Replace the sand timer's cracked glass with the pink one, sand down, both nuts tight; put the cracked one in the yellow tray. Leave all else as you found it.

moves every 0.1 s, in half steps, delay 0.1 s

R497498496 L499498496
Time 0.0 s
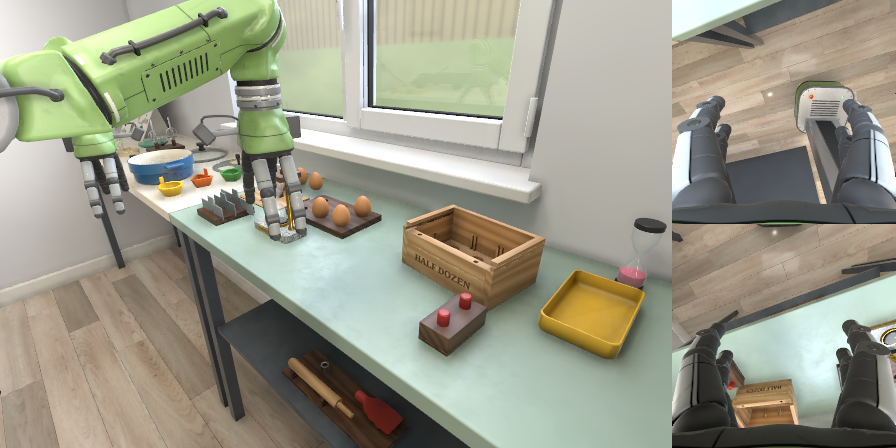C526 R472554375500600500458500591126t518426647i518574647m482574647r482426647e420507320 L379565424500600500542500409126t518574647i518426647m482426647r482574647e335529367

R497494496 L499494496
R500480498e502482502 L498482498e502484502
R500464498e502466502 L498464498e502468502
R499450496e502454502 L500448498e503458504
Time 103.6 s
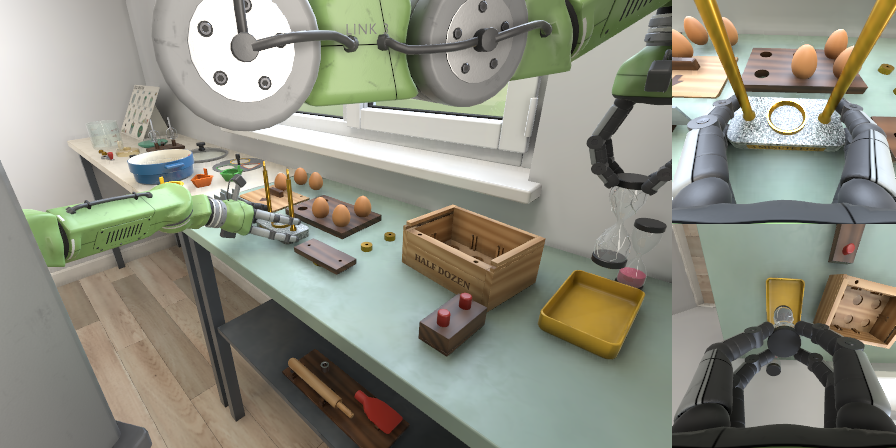C526 R591540357500600501427500568022t518482647i518520646m482519647r482480646e521500333 L459592446566542562569500427103t518564649i518445651m482428646r482579643e388543339

Lm500523506
Li500513501r500470509
Lm500522505
hold
hold
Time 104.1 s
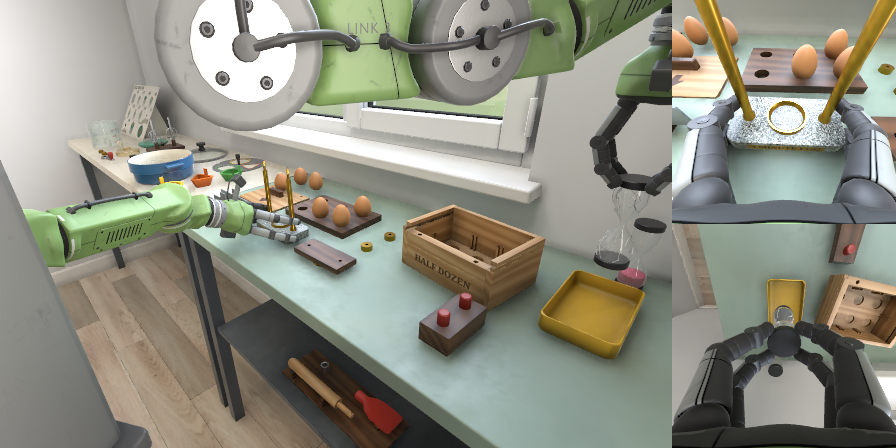C526 R591540357500600500427500569022t518482647i518520646m482519647r482480646e522500333 L459592446566542562569500427103t518564648i518445651m482428646r482580643e388543339

Lm500521505
Lt500499500i500512501r500471508
R496498499 Lm500520505
Li500511501
R496496499 Lr500472508
R496496499 Lm500519505
Li500510501
R498500498 Lt500500501
R498506498
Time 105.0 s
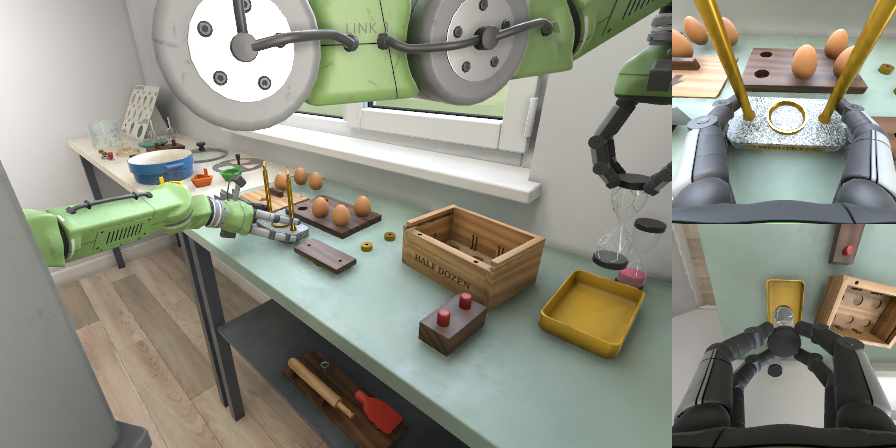C526 R591540357500600500427500569022t518482647i518520646m482519647r482480646e521500333 L459592446566542562569500427103t518564648i518445651m482428646r482579643e388543339

R498514498 Lt500499500i500511501m500520505
R496532499 Lt500495501i500516501m500525506r500469509
R498548498 Lt500493501i500519501m500528506r500465509
R498564498 Lt500494501r500466509
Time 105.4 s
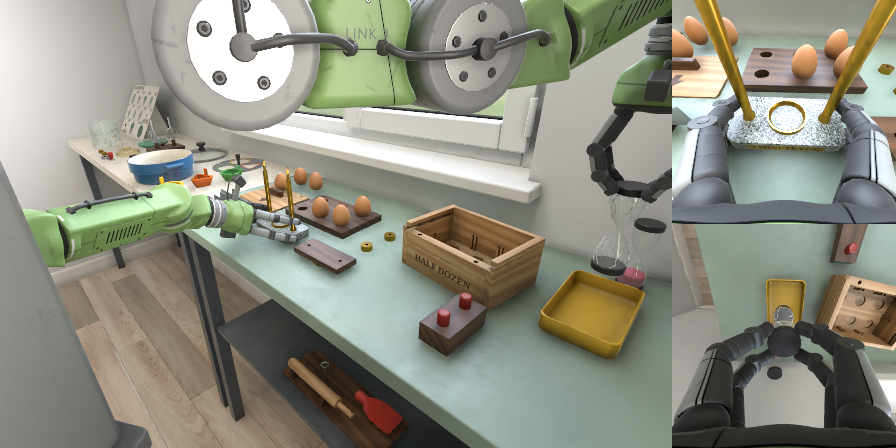C526 R591544357500600500427500569022t518482647i518520646m482519647r482480646e521503333 L459592446566542562569500427103t518564649i518445651m482428646r482579643e388543339

R498572498 Lt500496501i500518501m500527506r500467509
R496570499 Li500517501m500526506r500468509
R496558499 Lt500497501i500516501m500525506r500469509
R498540498 Lm500524506
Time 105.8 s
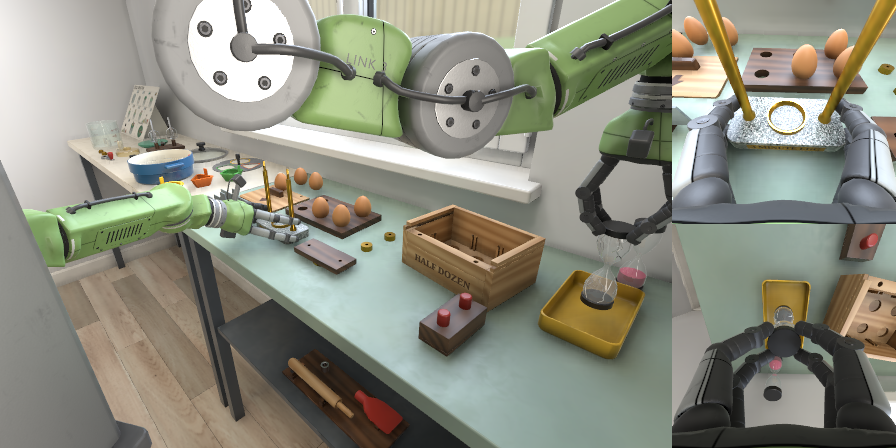C526 R591559357499600500427499569022t518482647i518520646m482519647r482480646e520512333 L459592446566542562569500427102t518563649i518445651m482428646r482579643e388543339

R498526498 Li500515501
R498518498
R498514498500500498500 Li500516501
Lm500525506
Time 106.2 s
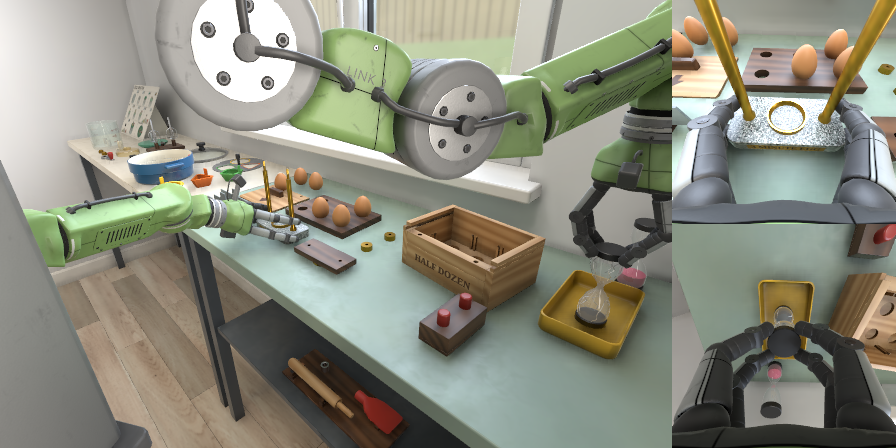C526 R591566357499600500427499569022t518482647i518520646m482519647r482480646e519516332 L459592446566542562569500427102t518564649i518445651m482428646r482579643e388543339

Rt500500499
Rt500500499m500499500
R498500498t500499500m500501500r500499500 Lr500468509
Rt500499501i500502500m500502500r500498500
Rt500498501i500503500m500503500r500497500
Rt500497500i500504500m500503500r500497500
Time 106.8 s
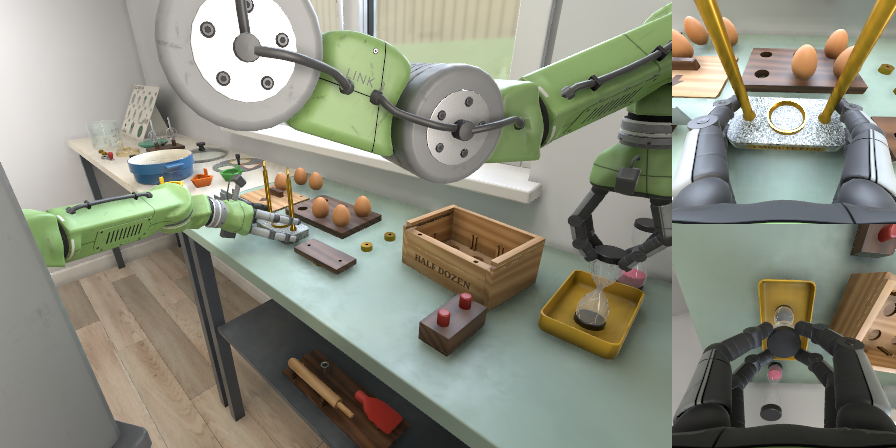C526 R591567357500600500427500569023t518481647i518520646m482520647r482479646e519516332 L459592446566542562569500427102t518564649i518445651m482428646r482580643e388543339

Rt500493500i500506500m500506500r500494500
Rt500489500i500511500m500510500r500489500
Ri500508500m500509500r500491500
Rr500495500
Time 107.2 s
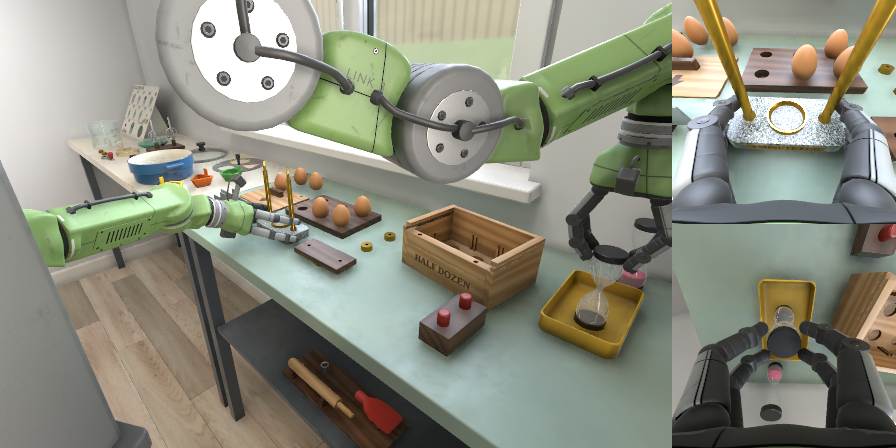C526 R591567357500600500427500569038t518473647i518527647m482526647r482473646e519516332 L459592446566542562569500427102t518564649i518445651m482428646r482580643e388543339

hold
hold
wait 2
R498490498
R498478498
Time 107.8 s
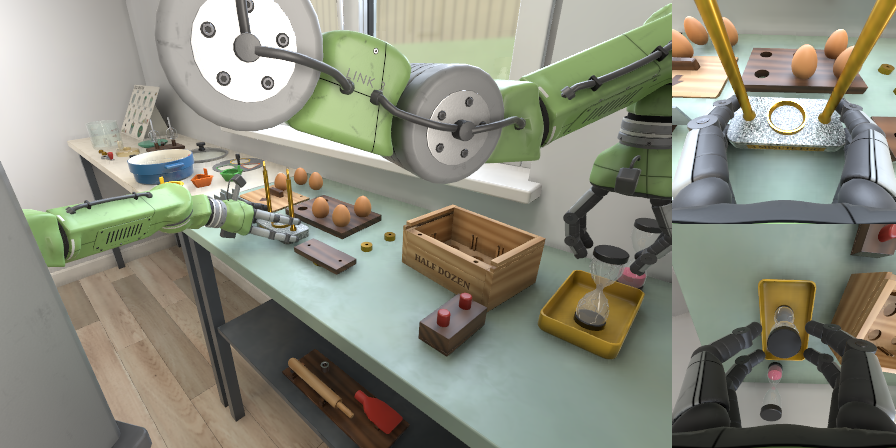C526 R591567357500600500427500569047t518468647i518532647m482532647r482468646e519516332 L459592446566542562569500427102t518564649i518445651m482428646r482580643e388543339

R498462498
R498452498t500498499i500502500m500502499r500498500
R505460505t500497499i500503500m500503499r500497500
R517476513t500497500m500503500
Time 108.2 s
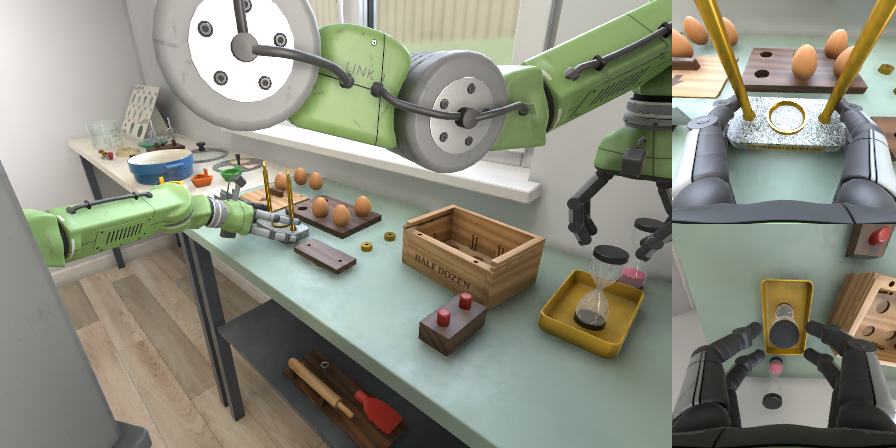C526 R591560357500600500427500569048t518468647i518532647m482532647r482468646e519513332 L459592446566542562569500427102t518564649i518445651m482428646r482580643e388543339

R537488526
R554494539
R570498551
R582498559
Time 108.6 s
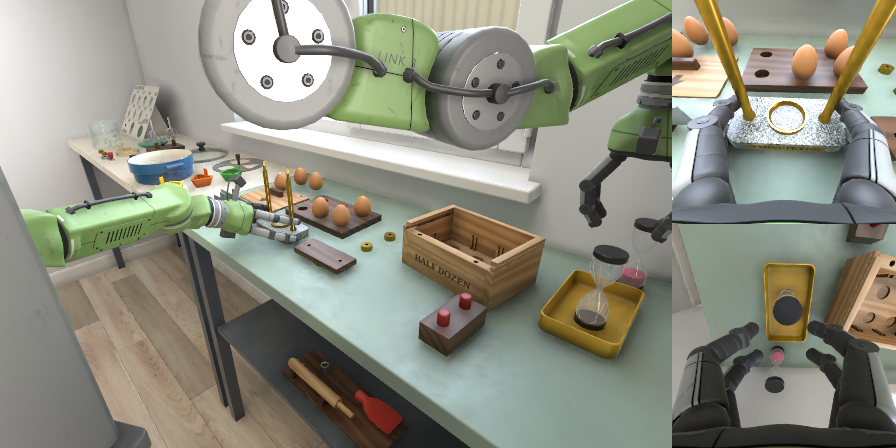C526 R598557363500600500427500569054t518465647i518534647m482535647r482466646e528509336 L459592446566542562569500427102t518564649i518445651m482428646r482580643e388543339

R584496560
R577496555
R563498546
R547498534
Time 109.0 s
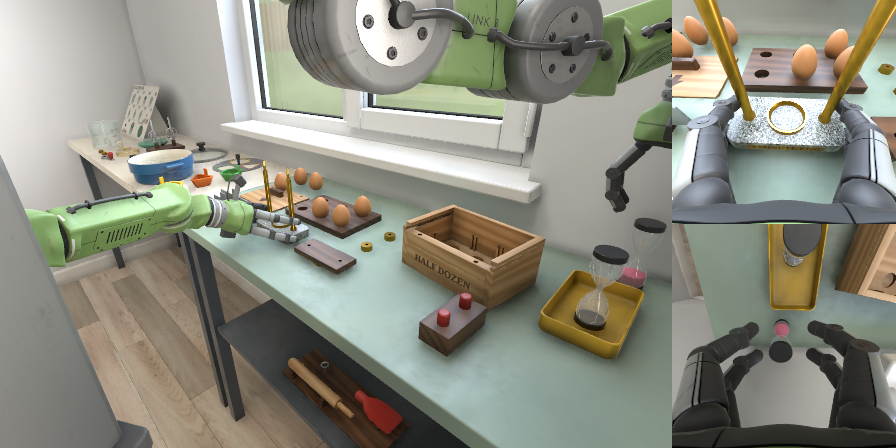C526 R616558375499600499427500569054t518465647i518534647m482535647r482465646e545501346 L459592446566542562569500427102t518564649i518445651m482428646r482580643e388543339

R526502520
R512506508
hold
R498500498
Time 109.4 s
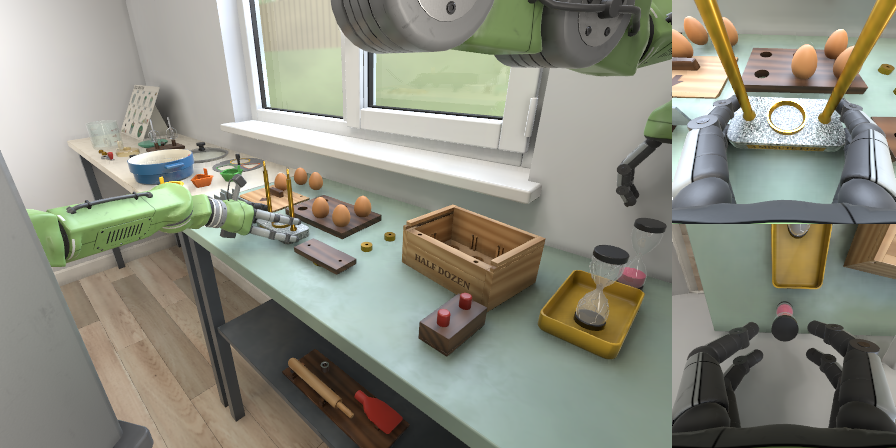C526 R623559380499600500427500569054t518465647i518534647m482535647r482465646e552495350 L459592446566542562569500427102t518564649i518445651m482428647r482580643e388543339

hold
hold
hold
R495504497 Li500517501
R493510495
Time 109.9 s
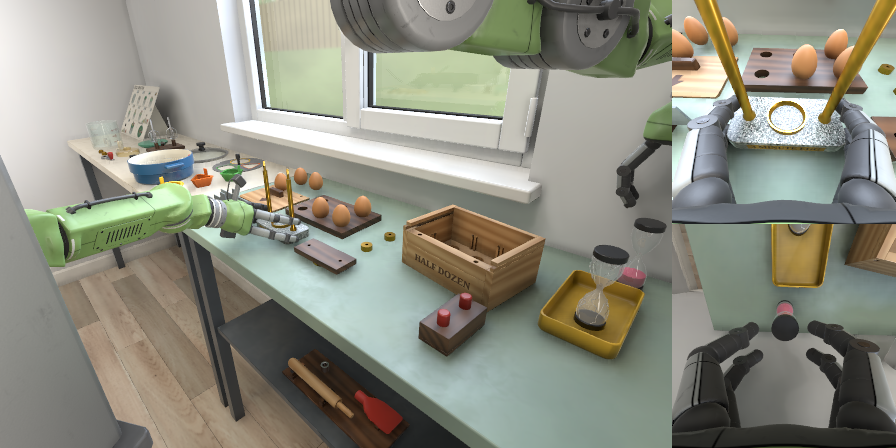C526 R623559380500600500427500569054t518465647i518534647m482535647r482465646e552495349 L459592446566542562569500427102t518564649i518445651m482428646r482580643e388543339

R493518495
R493522497
R495526497
R498526498
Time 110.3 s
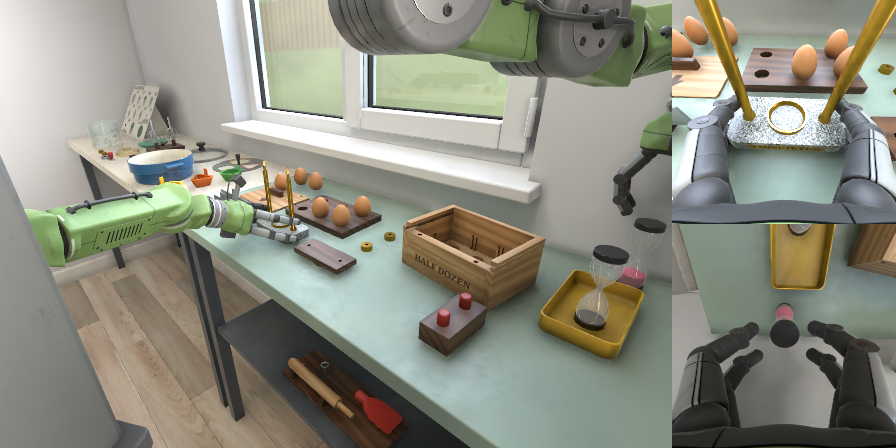C526 R622563380500600500427500569054t518465647i518534647m482535647r482465646e551497349 L459592446566542562569500427102t518564649i518445651m482428647r482580643e388543339

R498520498
R498512498
R496506499
hold
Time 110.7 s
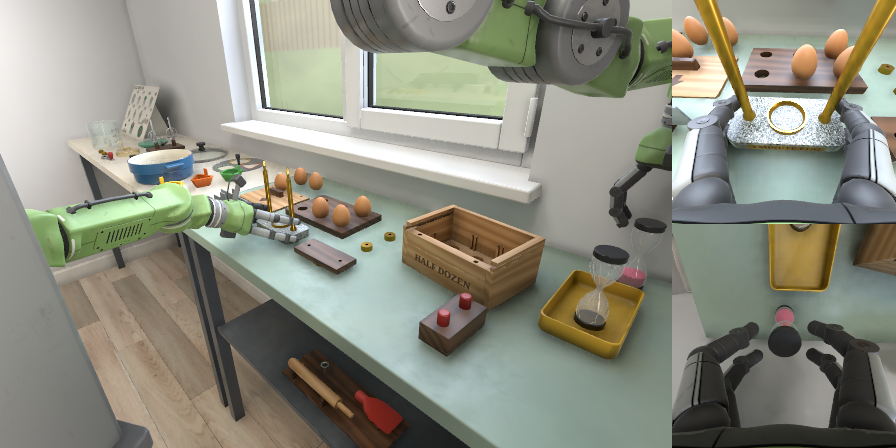C526 R622568380500600500427500569054t518465647i518534647m482535647r482465646e551499349 L459592446566542562569500427102t518564649i518445651m482428647r482580643e388543339

hold
Rt500503500i500497500m500497500r500502500
Rt500509500i500492500m500491500r500508500
Rt500512500i500488500m500488500r500512500
Rt500512500i500488500m500488500r500512500
